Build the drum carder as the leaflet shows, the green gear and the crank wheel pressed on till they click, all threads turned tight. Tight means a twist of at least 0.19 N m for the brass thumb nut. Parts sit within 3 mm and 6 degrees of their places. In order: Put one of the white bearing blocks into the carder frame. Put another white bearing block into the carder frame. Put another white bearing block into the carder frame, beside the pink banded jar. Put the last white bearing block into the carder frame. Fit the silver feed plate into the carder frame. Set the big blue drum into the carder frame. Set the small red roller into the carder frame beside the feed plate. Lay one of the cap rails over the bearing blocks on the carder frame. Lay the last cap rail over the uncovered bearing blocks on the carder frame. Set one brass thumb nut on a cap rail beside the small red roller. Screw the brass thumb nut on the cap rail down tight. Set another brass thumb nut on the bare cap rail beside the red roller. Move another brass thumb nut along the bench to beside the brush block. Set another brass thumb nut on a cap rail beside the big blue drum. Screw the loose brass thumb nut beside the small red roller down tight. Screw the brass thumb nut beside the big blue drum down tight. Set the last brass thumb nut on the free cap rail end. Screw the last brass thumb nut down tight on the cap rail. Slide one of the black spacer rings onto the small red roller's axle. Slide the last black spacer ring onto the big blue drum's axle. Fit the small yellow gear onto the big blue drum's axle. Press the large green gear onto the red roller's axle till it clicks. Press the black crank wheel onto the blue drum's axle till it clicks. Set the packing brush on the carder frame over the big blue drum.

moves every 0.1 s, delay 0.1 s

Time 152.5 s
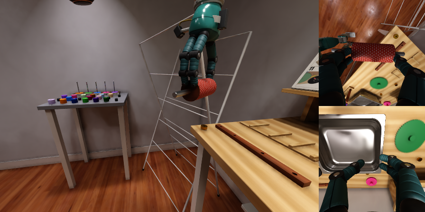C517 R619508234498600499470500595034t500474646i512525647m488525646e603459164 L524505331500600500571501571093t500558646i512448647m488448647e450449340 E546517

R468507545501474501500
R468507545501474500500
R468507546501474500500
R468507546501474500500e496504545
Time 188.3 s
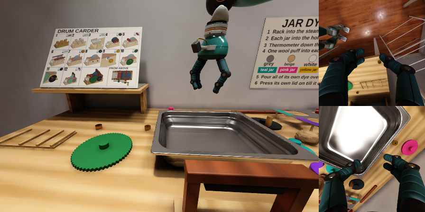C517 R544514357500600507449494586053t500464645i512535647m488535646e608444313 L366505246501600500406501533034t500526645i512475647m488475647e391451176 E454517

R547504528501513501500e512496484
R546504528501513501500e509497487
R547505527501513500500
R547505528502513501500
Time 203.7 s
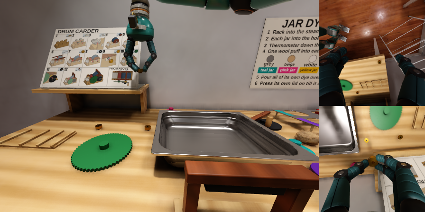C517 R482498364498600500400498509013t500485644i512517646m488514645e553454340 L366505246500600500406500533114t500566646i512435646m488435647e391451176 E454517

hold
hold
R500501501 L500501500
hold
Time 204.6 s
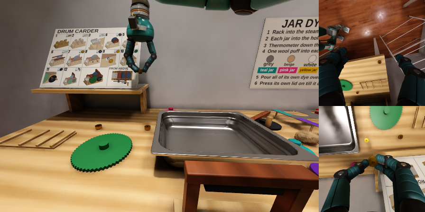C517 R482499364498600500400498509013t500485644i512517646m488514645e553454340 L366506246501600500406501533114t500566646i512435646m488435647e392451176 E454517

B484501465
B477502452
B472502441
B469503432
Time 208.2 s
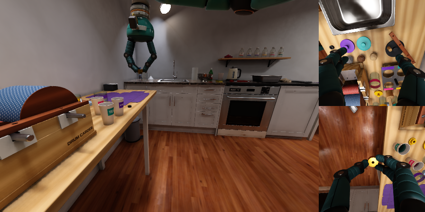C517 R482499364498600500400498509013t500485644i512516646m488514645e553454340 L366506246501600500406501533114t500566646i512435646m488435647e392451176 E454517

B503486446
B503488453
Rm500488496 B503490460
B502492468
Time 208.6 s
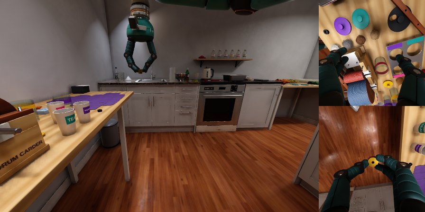C517 R482499364498600500400498509013t500485644i512516646m488514646e551454340 L366506246501600500406501533114t500566646i512435646m488435647e392451174 E454517

B502494476
R500499499 B501496484
hold
hold
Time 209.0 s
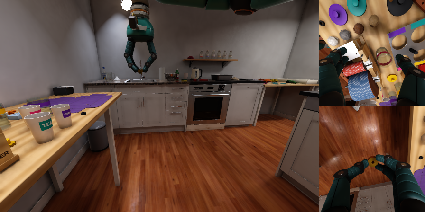C517 R482499364498600500400498509013t500485644i512516646m488514646e553454340 L366506246500600500406500533114t500566646i512435646m488435647e391451176 E454517

hold
hold
hold
E501500
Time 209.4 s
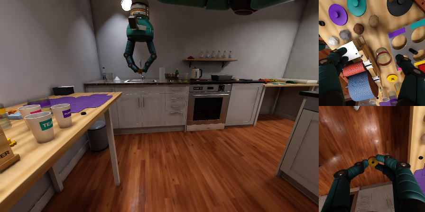C517 R482499364498600500400498509013t500485644i512516646m488514646e553454340 L366506246501600500406500533114t500566646i512435646m488435647e392451176 E454517

E512500
E535500
E566500
E598500
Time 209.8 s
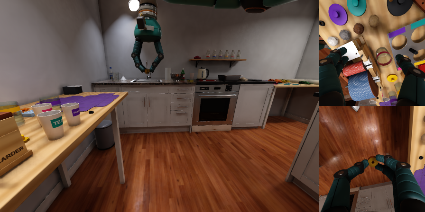C517 R505499365498600501403498525013t500485644i512516646m488514646e570454329 L370506268500600500413500549114t500566646i512435646m488435647e383451195 E464517

E625500
E644500
E652500
E648500
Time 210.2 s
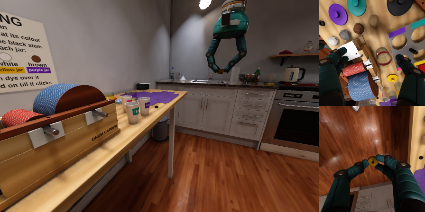C517 R579499337499600501435498576013t500485644i512516646m488514646e612454270 L413506334500600500456500590114t500566646i512435646m488435647e382451266 E499517

E633500
E609500
E576500
hold
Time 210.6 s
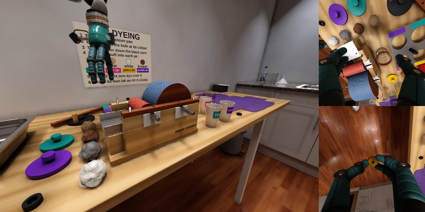C517 R614499294500600502472498596013t500485644i512516646m488514646e617454219 L462506360500600500497500600114t500566646i512435646m488435647e406451311 E523517

hold
hold
hold
hold
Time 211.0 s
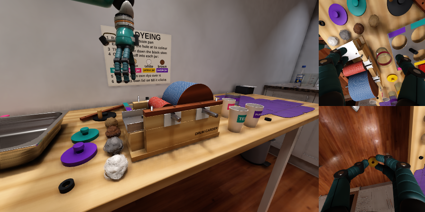C517 R618499286500600502479498598013t500485644i512516646m488514646e616454212 L471506362500600499503500600114t500566646i512435646m488435647e411451317 E527517

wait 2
R478504500 L481505506499488499500
R456509501 L462511512498476498500
R445511501499500500500 L451513514498471498500
R445510501 L452512514498471498500
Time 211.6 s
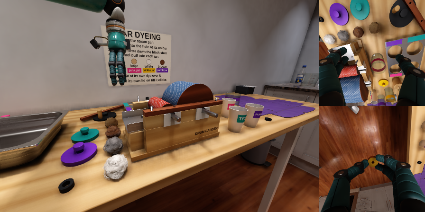C517 R603502287500600502479499598013t500485644i512516646m488514646e616455213 L458509366502600498476503597114t500566646i512435646m488435647e404453314 E527517

R448511501 L455512514497472499500
R452511501e494500515 L456513514497472499500
R470506501 L458515514498473499500
R489501500 L459517512498474499500
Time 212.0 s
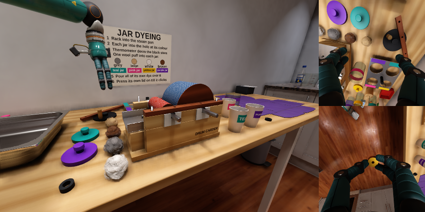C517 R584506287500600501479499598013t500485644i512516646m488514646e614455218 L439515372506600496438507579114t500566646i512435646m488435647e396455311 E527517

L462520511497475499500
L468523510497477499500
L479532507498484499500
L489538504499490500500
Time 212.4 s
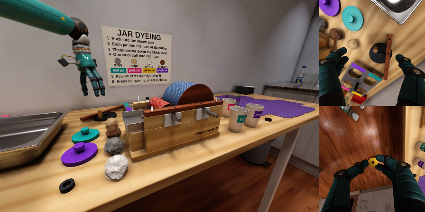C517 R584506287500600501479499598013t500485644i512516646m488514646e614455218 L424528376509599494416511553114t500566646i512435646m488435647e393460310 E527517

L496531501
L500520500
L501510500
hold
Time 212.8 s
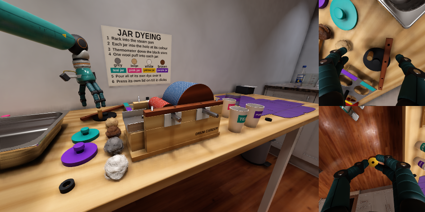C517 R584506287500600501479499598013t500485644i512516646m488514646e614455218 L424536376509599494415511551114t500566646i512435646m488435647e393463311 E527517

L500501500
hold
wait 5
L500499500
R499499500
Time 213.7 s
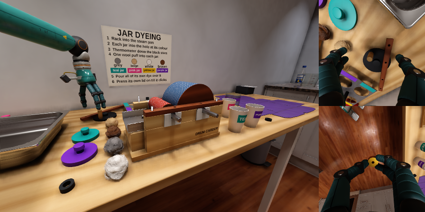C517 R584506287500600501479499598013t500485644i512516646m488514646e614455218 L424536376509599494415511551114t500566646i512435646m488435647e393463311 E527517

hold
hold
hold
Rt500517492i500482492 L484502506
L470504511
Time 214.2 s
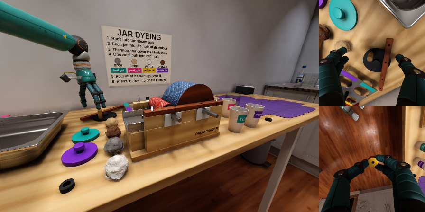C517 R584506287500600501479499598013t500485644i512516646m488514646e614455218 L423536376509599494415511552114t500566646i512435646m488435647e393464311 E527517

L472504510500499500500
L483502506
R501500500 L493500503
L498500501
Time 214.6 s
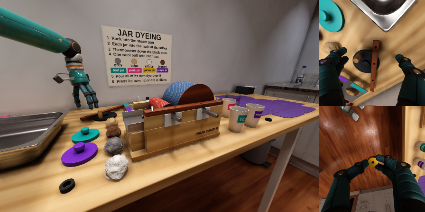C517 R584505287500600501479499598013t500485644i512516646m488514646e614455218 L413537380509599494415511551114t500566646i512435646m488435647e394466311 E527517

hold
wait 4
L499501500t500491500i500509500m500509500
L499502500t500487500i500513500m500512500
L500502500i500513500m500512500
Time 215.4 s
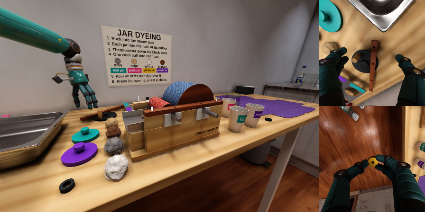C517 R584506287500600501479499598013t500485644i512516646m488514646e614455218 L413537380509599494415510551106t500562646i512439646m488439647e394466311 E527517

L500502500t500493500i500512500m500512500
L500502500t500496500i500513500m500512500
L500502500t500496500i500513500m500512500
L500502500t500494500i500512500m500512500
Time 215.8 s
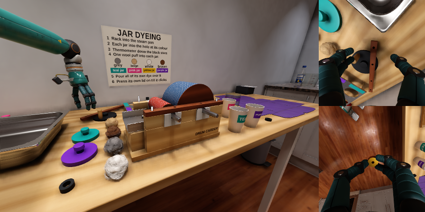C517 R584506287500600501479499598013t500485644i512516646m488514646e614455218 L413538380509599494415510551081t500552646i512455646m488454647e394466311 E527517

L500503500t500492500i500512500m500512500
Lt500491500i500512500m500512500
L500502500t500491500i500512500m500512500
L500502500t500491500i500505500m500505500
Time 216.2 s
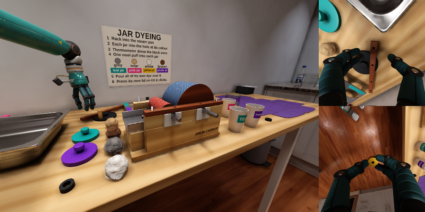C517 R584506287500600501479499598013t500485644i512516646m488514646e614455218 L413539380509599494415510551059t500544646i512469646m488467647e394467311 E527517

L500502500t500488500i500505500m500505500
L500502500t500488500m500503500
L500502500t500497499
L500502500t500487496i500512497m500513497
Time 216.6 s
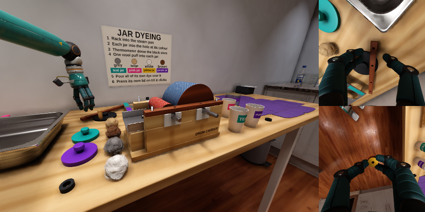C517 R584506287500600501479499598013t500485644i512516646m488514646e614455218 L413540380509599494415510551040t500531646i512475646m488474647e394467311 E527517

L500502500t500497500i500502500m500502500
L500502500t500484496i500510497m500511497
L500502500t500501502i500494502m500495502
L500502500i500495501m500495501
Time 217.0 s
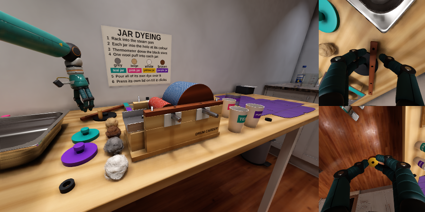C517 R584506287500600501479499598013t500485644i512516646m488514646e614455218 L413541380509599494415510551021t500520643i512482645m488482645e394467312 E527517

L500502500
L500503500
L500504500
L500506500
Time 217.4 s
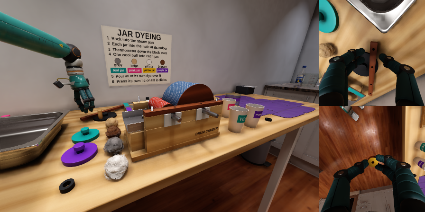C517 R584506287500600501479499598013t500485644i512516646m488514646e614455218 L413542380509599494415510551033t500526646i512476646m488475647e394468312 E527517

L499509500
L499516500e503504502
L500521500
L501515500
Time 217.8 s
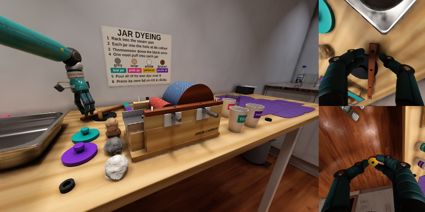C517 R584506287500600501479499598013t500485644i512516646m488514646e614455218 L413549380509599494415511551034t500526646i512475646m488475647e395470313 E527517

hold
hold
hold
Lt500496500i500504500m500504500
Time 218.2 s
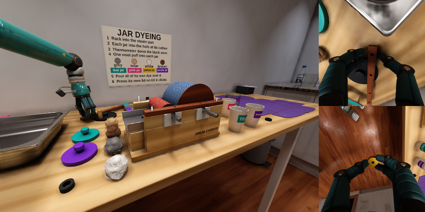C517 R584505287500600501479499598013t500485644i512516646m488514646e614455218 L413550380509599494415510551034t500526646i512475646m488475647e395471313 E527517

Lt500495500m500505500
Lt500495500i500505500m500505500
Lt500495500i500505500m500505500
Lt500495500i500504500m500505500
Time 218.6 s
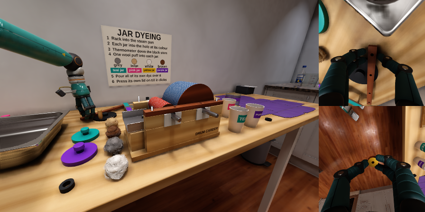C517 R584505287500600501479499598013t500485644i512516646m488514646e614455218 L413550380509599494415510551023t500520646i512480646m488480647e395471313 E527517

Lt500495500i500505500m500505500
Lt500495500i500505500m500505500
Lt500499500i500501500m500501500
Lt500484493i500511496m500512495
Lt500470483i500522490m500523489
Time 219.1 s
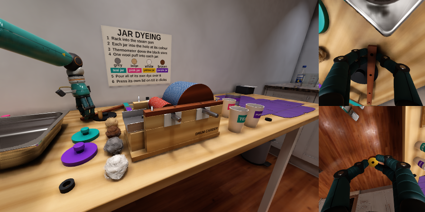C517 R584505287500600501479499598013t500485644i512516646m488514646e614455218 L413550380509599494415510551016t500517646i512483647m488484647e395471313 E527517

Lt500461473i500531483m500532483
hold
Lt500463475i500531483
Lm500532483
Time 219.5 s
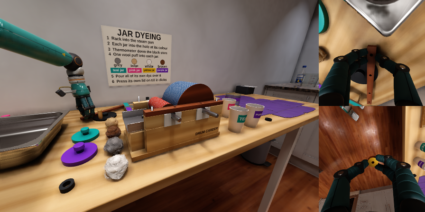C517 R584505287500600501479499598013t500485644i512516646m488514646e614455218 L413550380509599494415510551013t500514644i512484646m488484646e395471313 E527517

Lt500464476
L500498500
L500485500
L500470500
L501458500500501499500
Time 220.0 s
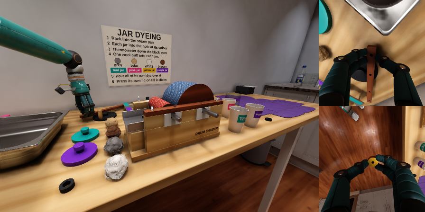C517 R584505287500600501479499598013t500485644i512516646m488514646e614455218 L413544380509599494415510551013t500514644i512484646m488484646e394468312 E527517

L502454499500502500500
L506455498500503500500
L513460495500505500500
L520466492501507500500
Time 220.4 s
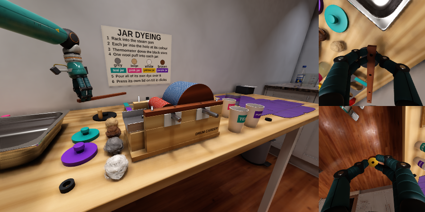C517 R584505287500600501479499598013t500485644i512516646m488514646e614455218 L416525379509599494417511555013t500514644i512484646m488484646e393460310 E527517

L526471490501508500500
L535478487501510500500
L542485485501511500500
L545490483501511501500
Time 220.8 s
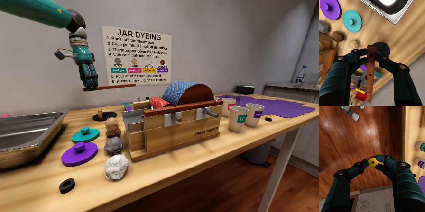C517 R584505287500600501479499598013t500485644i512516646m488514646e614455218 L432515373507600495427509568013t500514644i512484646m488484646e393455309 E527517

L548491482501511500500
L549492482501512500500e514493507
L549492482500512500500
L549492482500512500500
